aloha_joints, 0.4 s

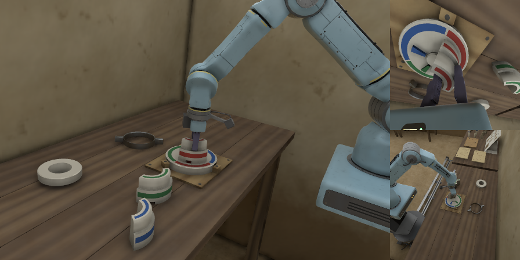R joints -25 46 4 98 -16 41 -14, 541 247 850, 1 0 -100, -58 82 -1, 23. Torso joints 515. Base. Camera 143 1014 1238, 43 -82 -37, -86 -50 10
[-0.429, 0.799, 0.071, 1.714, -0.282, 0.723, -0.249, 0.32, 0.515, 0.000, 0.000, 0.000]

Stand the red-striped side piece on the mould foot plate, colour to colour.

[-0.431, 0.805, 0.069, 1.714, -0.282, 0.716, -0.245, 0.48, 0.515, 0.000, 0.000, 0.000]
